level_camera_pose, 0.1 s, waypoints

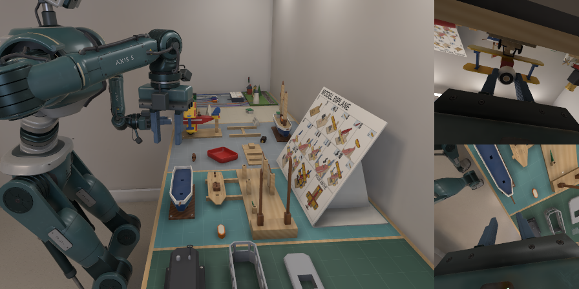R -118 267 778, -3 100 1, 97 3 -22, 40. L -219 431 1493, 100 0 5, -5 0 100, 36. Base. Camera 500, -1 34 94, 100 2 0
R470567445497600501597503478040 L445608623600500505495500600036 B500500500

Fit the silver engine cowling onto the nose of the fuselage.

L447608623600500505495499600029
